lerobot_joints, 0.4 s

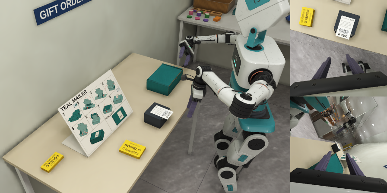R joints 6 68 -12 84 -26 80 -152, 421 -294 154, 17 98 -10, 58 -2 82, 60. L joints 118 59 -109 129 -85 82 -112, 386 230 148, 17 1 -99, 0 -100 0, 64. Torso joints 382. Base. Camera 501 1387 1135, 9 -78 -62, -99 -11 0
{"right_j1.pos": 5.9, "right_j2.pos": 67.6, "right_j3.pos": -12.3, "right_j4.pos": 84.4, "right_j5.pos": -26.1, "right_j6.pos": 80.4, "right_j7.pos": -151.8, "right_grip.pos": 47, "left_j1.pos": 117.7, "left_j2.pos": 59.0, "left_j3.pos": -108.8, "left_j4.pos": 129.2, "left_j5.pos": -85.0, "left_j6.pos": 82.0, "left_j7.pos": -111.5, "left_grip.pos": 50, "t1.pos": 382.0, "forward.pos": 0.0, "left.pos": 0.0, "turn_left.pos": 0.0}

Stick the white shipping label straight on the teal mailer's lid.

{"right_j1.pos": 5.8, "right_j2.pos": 67.6, "right_j3.pos": -12.3, "right_j4.pos": 84.4, "right_j5.pos": -26.1, "right_j6.pos": 80.3, "right_j7.pos": -151.9, "right_grip.pos": 47, "left_j1.pos": 117.0, "left_j2.pos": 60.9, "left_j3.pos": -108.1, "left_j4.pos": 128.4, "left_j5.pos": -85.2, "left_j6.pos": 79.9, "left_j7.pos": -107.3, "left_grip.pos": 31, "t1.pos": 381.9, "forward.pos": -0.3, "left.pos": 0.0, "turn_left.pos": 0.0}
